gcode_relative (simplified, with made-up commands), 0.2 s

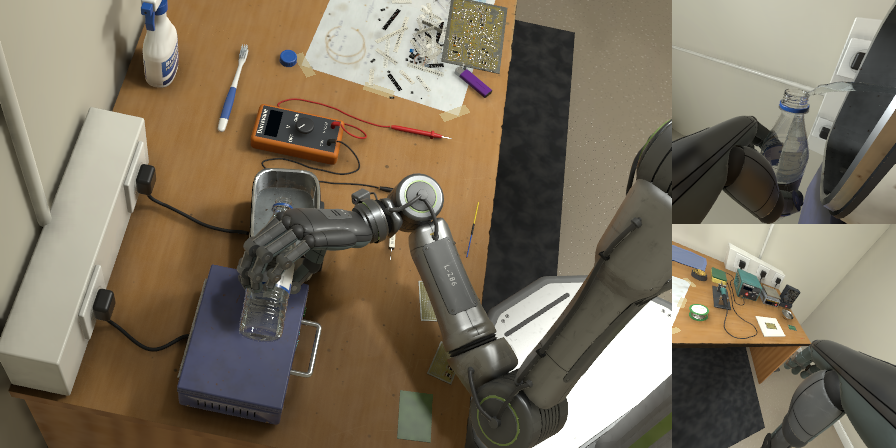R 688 -495 182, 0 0 -100, 100 0 0, 114, tips 18 -13 147, 25 124 148, 5 125 149, -15 125 145, -33 123 122. L 349 651 136, -22 82 -53, -50 -56 -66, 46, tips 20 -23 148, 25 -84 149, 5 -89 149, -15 -86 144, -33 -83 130. Camera -138 1027 1391, 35 -36 -86, -57 -82 11

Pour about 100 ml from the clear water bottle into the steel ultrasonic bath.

T2 G91 G1 X1.2 Y-0.8 Z1.8 A-3.9 B-3.6 C0.1 S31.1
